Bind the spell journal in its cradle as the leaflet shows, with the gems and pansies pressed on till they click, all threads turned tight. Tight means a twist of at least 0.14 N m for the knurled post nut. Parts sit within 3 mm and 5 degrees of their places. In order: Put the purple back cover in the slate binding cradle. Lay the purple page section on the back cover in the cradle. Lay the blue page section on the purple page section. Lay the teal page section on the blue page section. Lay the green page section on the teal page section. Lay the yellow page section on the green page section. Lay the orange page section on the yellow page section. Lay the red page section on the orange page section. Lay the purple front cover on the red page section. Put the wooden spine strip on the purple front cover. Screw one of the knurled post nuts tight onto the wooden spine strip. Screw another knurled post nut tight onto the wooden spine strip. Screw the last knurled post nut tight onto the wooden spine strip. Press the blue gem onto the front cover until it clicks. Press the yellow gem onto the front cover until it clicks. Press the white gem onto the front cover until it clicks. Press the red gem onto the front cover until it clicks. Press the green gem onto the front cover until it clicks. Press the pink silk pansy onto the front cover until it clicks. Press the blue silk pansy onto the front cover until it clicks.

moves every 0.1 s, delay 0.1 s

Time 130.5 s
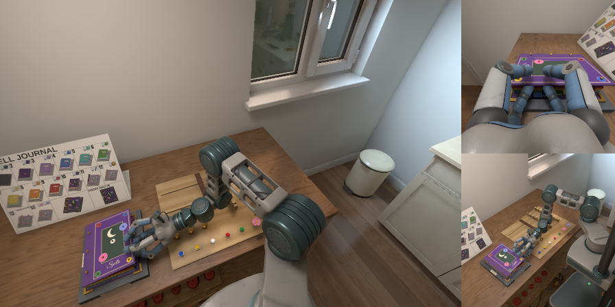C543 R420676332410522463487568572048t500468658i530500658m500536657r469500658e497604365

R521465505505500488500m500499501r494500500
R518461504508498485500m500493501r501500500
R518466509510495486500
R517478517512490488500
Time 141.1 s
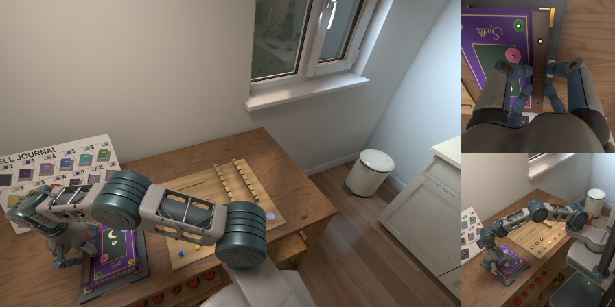C543 R380679327504600502406503535039t500473657i533500658m500531657r472500657e446591317

Rt500496500i499500500m500501500
Rt500497500r498500500
R501493500499498500500
R501481500499493500500e505496502
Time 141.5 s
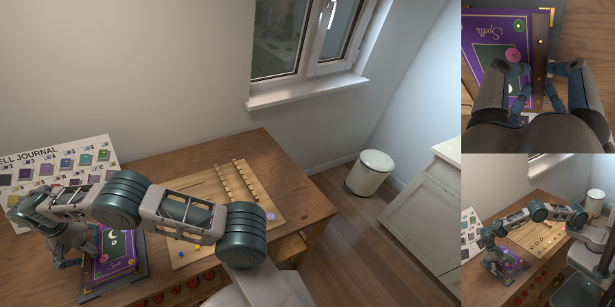C543 R380678327504600502406503534047t500467657i534500658m500534657r467500657e446591317

R511476503499487500500t500504500i495500500m500495500r505500500e514487504
R528483507499482500500r505500500e527478508
R544491512499479500500t500504500i495500500e539474512
R554496515499478500500t500501500i498500500m500499500r501500500e546476514
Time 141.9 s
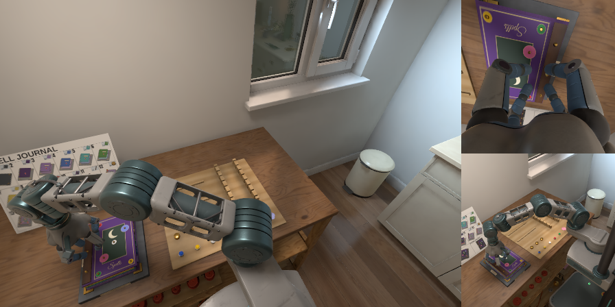C543 R388671329503600502401503515040t500471657i530500658m500530657r471500657e452585319

R558498515499477500500t500503499i494500498m500494498r506500498
R559499515499477499500t500502500i498500500m500498500r502500500
R559499516499478499500t500502500i496500499m500496499r504500499
R558499516499478499500t500504499i494500498m500494498r506500498
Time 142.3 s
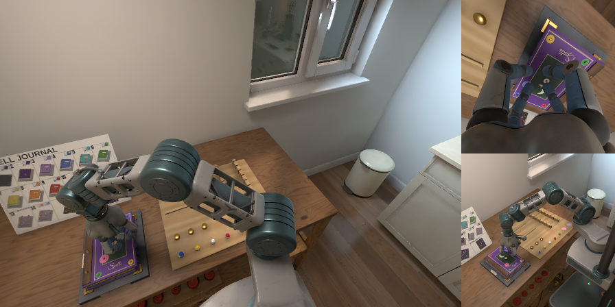C543 R411671335502600502402502482034t500473657i526500657m500526657r474500657e472575324

R557499516499478500500t500501500i498500500m500499500r501500500
R555501514499478500500t500499501i503500501m500502501r498500501
R549506513499478499500r496500502
R540514511499477499500
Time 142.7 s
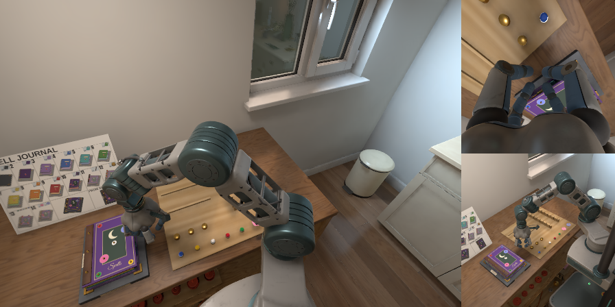C543 R437671342501600501414501448033t500474657i525500657m500526657r475500657e494566327

R530520508499477499500
R522523506500478500500
R516521504500479500500
R512518503500481500500e503507504
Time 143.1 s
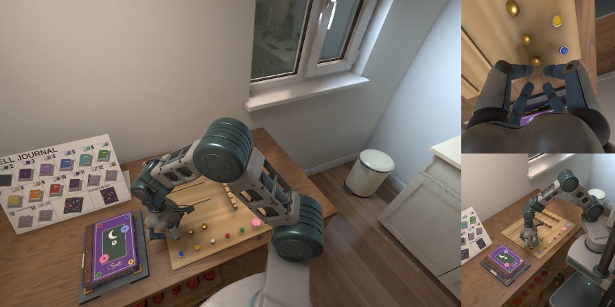C543 R446679345501600501433501426034t500473658i527500657m500526657r474500657e498566328

R509513503499485500500
R506508502500489500500
R503504501500494500500
hold
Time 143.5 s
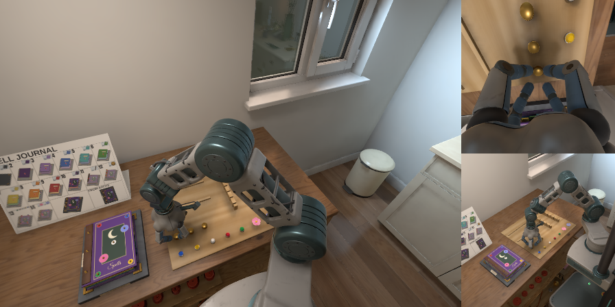C543 R450683346501600500449500414034t500473658i527500657m500526657r474500657e498567330

hold
hold
R500500500
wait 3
R500509500
R500517500500500501500
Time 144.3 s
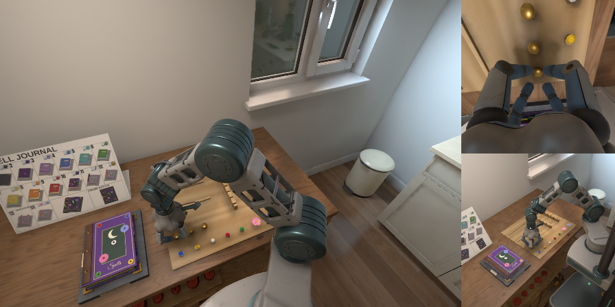C543 R450684346500600500449500414034t500473658i527500657m500526657r474500657e498568330

R500518500
R500513500
R500507500
hold
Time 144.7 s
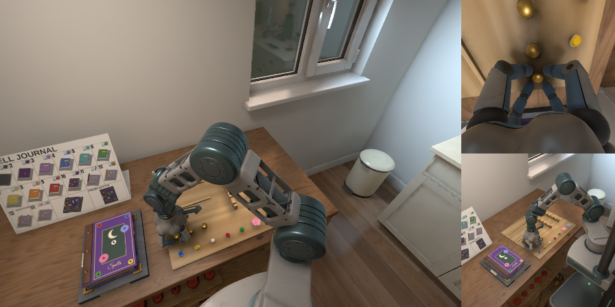C543 R450690346500600500449500414034t500473658i527500657m500526657r474500657e495571331

hold
Rt500505500i496500500m500496500r505500500
hold
Rt500505500i495500500r505500500
Rt500506499i495500500m500496500r505500500
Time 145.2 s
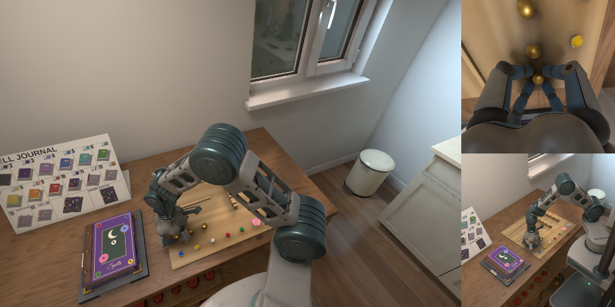C543 R450690346500600500449500414029t500476658i524500657m500524657r477500658e495571331

R500501499t500506499i495500500m500496500r505500500
Rt500506499i495500500m500496500r505500500
Rt500505500i495500500m500496500r505500500
Rt500501500i499500499m500499500r502500499
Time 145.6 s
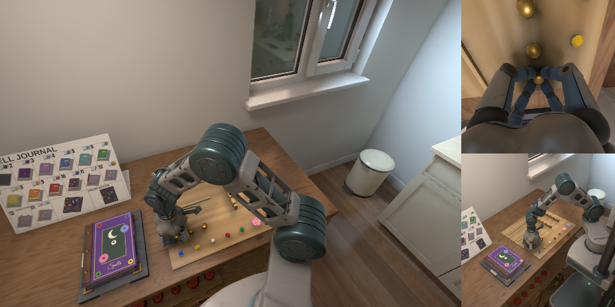C543 R450690346500600500449500414020t500481657i520500658m500520657r481500658e495571331

Rt500503498i494500497m500495497r507500496
Rt500504497i492500496m500492496r509500495
hold
Rm500494497
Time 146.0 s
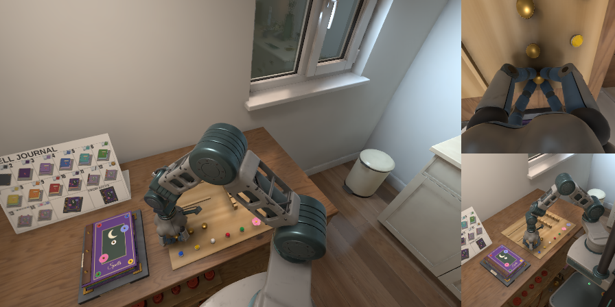C543 R450690346500600500449500414018t500482657i519500657m500519657r482500657e495571331

hold
hold
R500498500
R499493500500499500500
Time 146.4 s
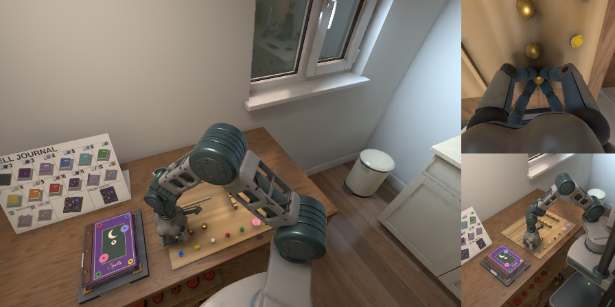C543 R450690346500600500449500414018t500482657i519500657m500519657r482500657e495571331

R494480500500494500500
R489468500500488500500
R484463500500481500500
R479465499500476500500
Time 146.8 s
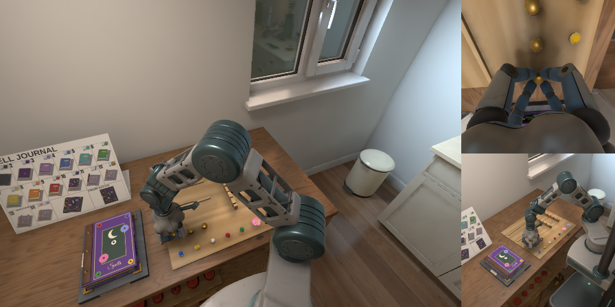C543 R447681346499600500460500408018t500482657i519500657m500519657r482500657e498566329

R469474499500473500500
R458484499500473500500
R447494498500473499500
R441498498500473500500
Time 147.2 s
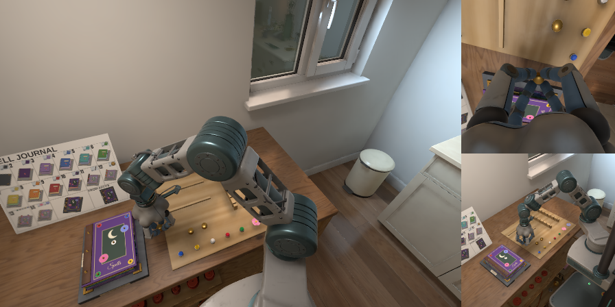C543 R435672345499600500492500400018t500482657i519500657m500519657r482500657e493566329

R440499497500472500500e456525501
R440499498500473501500
R440500498501473501500
R439500498501473501500
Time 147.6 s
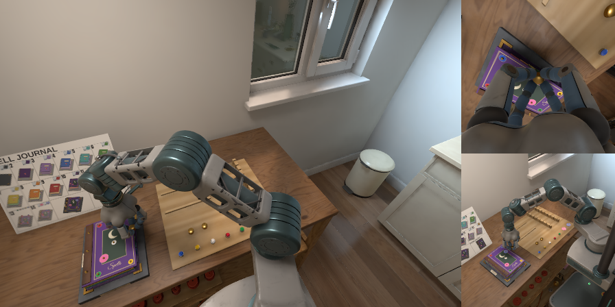C543 R408671344500600499536499407018t500482657i519500657m500519657r482500657e469579330

R439499497501473501500
R441499498500473501500
R446502498500475501500
R454504498501479501500
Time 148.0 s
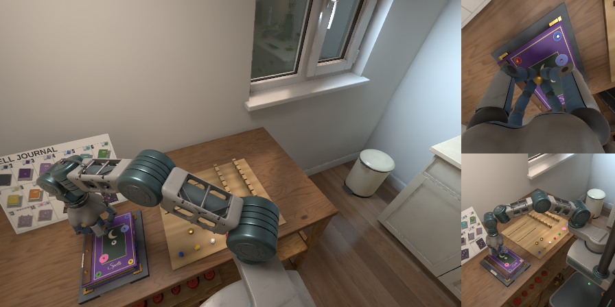C543 R386671344501600499565499424018t500482657i519500657m500519657r482500657e454588328

R472506499501485501500
R489507500501490501500
R499505502500495501500
hold
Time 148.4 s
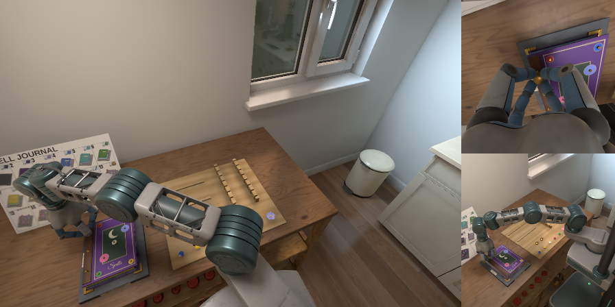C543 R373673343501600499582499442018t500482657i519500657m500519657r482500657e442598325

hold
R500500500
hold
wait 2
R500503500
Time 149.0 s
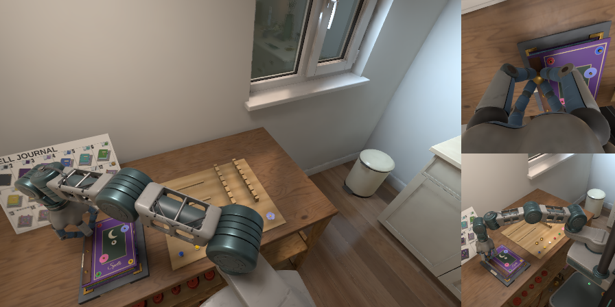C543 R373674343500600499582500443018t500482657i519500657m500519657r482500657e442598325

R499507501t500504498r507500497
R499508501
R499506500
R500503500
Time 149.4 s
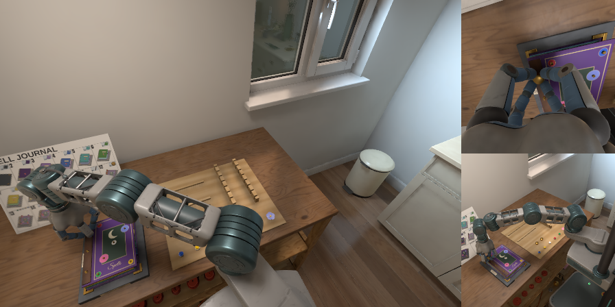C543 R373676343500600499582499443018t500482657i519500657m500519657r482500657e442599325

R500501500501504500500
R500501501500525500500
R501501501500548500500e502497500
R501501501500560500500
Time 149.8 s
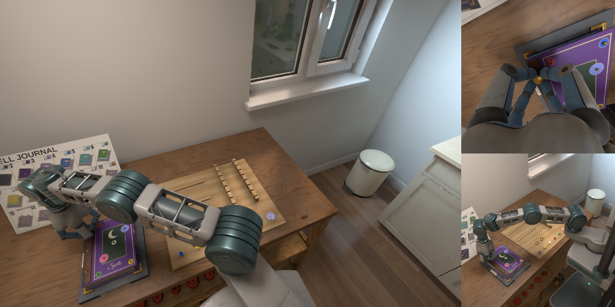C543 R373677343500600500567500426018t500483657i519500657m500519657r482500657e441599325

R501501501500562500500
R501501501500562500500
R501501500500563500500e500497499
R501501500500563500500
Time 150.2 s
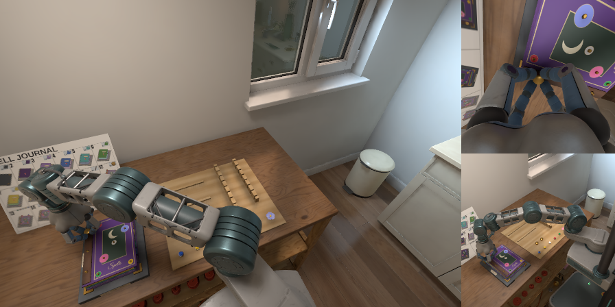C543 R373677344499600500474500404018t500482657i519500657m500519657r482500657e442596325

R501501500500563500500
R501501500500562500500
R501501500499562500500
R501500500499562500500
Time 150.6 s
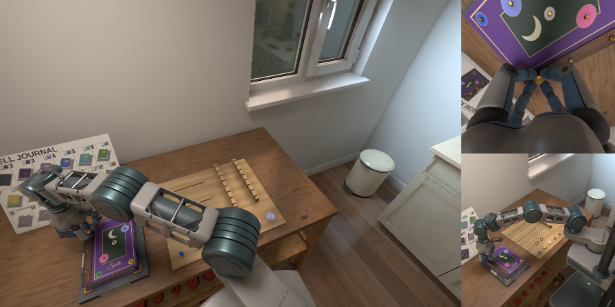C543 R373677343499600501413500450018t500483657i519500657m500519657r482500657e441595324

R501501500500563500500
R501501499500563500500
R501500499499562500500
R501500499499562500500e499499500
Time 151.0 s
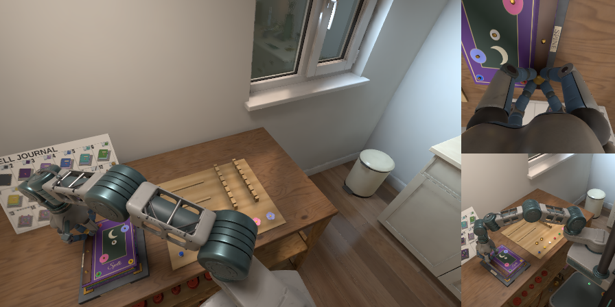C543 R373677343500600501407499537018t500483656i519500657m500519657r482500657e440592323

R500501499500562500500
R500501499500563500500i492500496
R500501499500563500500
R500500500500562500500
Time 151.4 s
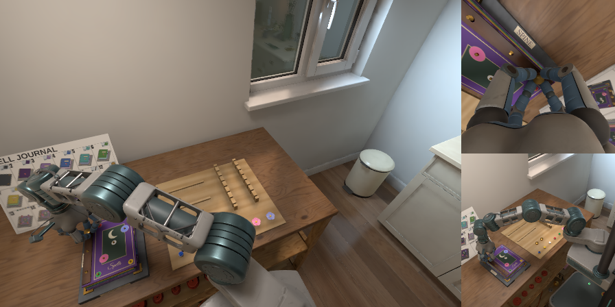C543 R373677343500600500482500598018t500483657i519500657m500519657r482500657e439591322

R500500500500562500500
R500500500500562500500
R500500500500563500500
R500501500500563500500
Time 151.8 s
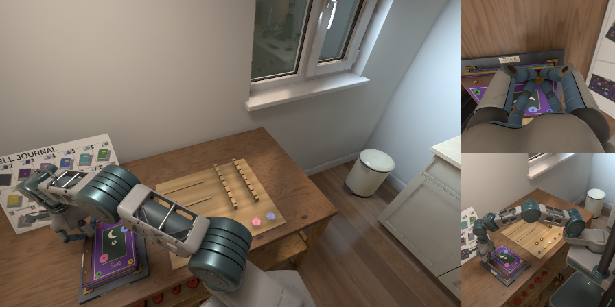C543 R373677343501600500556500583018t500482657i519500657m500519657r482500657e438590320

R500501500500560500500t500503499i494500497m501495498r505500498
R500500500500547500500t500501499i498500499m500499499r502500499
R500500500500532500500t500499500i501500500m500501500r499500500
R500500500500516500500t500497500i503500500m500504500r497500500
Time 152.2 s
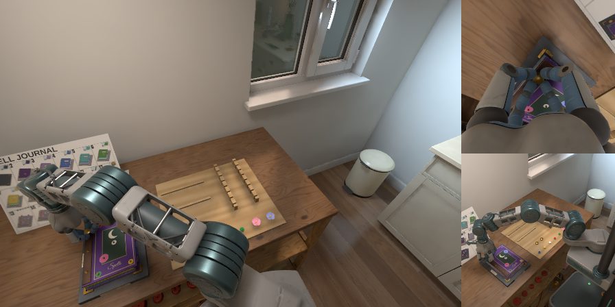C543 R373677343501600499598500522019t500482657i519500657m500519656r482500657e437589319

Rt500497500i503500500r497500500
Rr497500500
Rt500498500m500500501r496500500
Ri501500500m500500501r497500500
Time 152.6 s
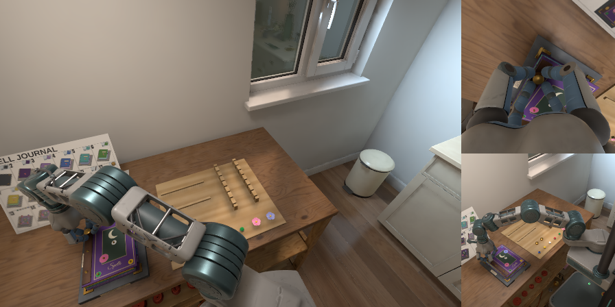C543 R373677343501600499599499513025t500479657i522500657m500523657r479500658e437589319

R500499500500487501500t500498501i501500500m500501501
R500499500500463501500
R501498501500445500500
R501498500500438500500
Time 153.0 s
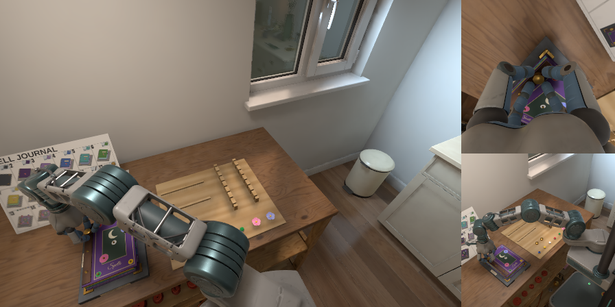C543 R373677343500600500584500554028t500477658i523500657m500523658r476500658e437589320

R500499500500438500500e504505506
R500500500500438500500
R501500501500437500500
R500500500500437500500
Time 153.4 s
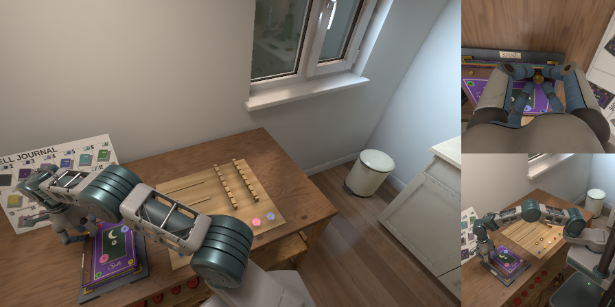C543 R373677343500600500510500600028t500476658i523500657m500523658r476500658e439591321

R500500500500438500500
R500500500500438500500
R500500500500438500500
R500500500500437500500
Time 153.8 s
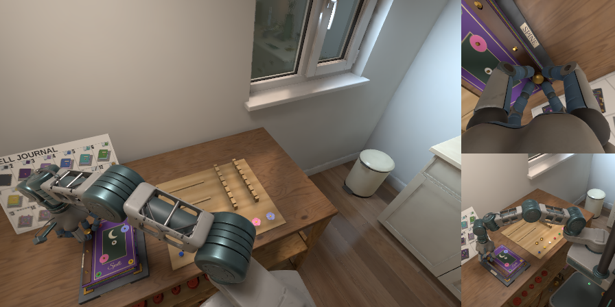C543 R373677343500600500437500577028t500476658i523500657m500523658r476500658e439592322

R500500500500437500500
R500500500500438500500
R501500500500438500500e503507504
R501500500500438500500
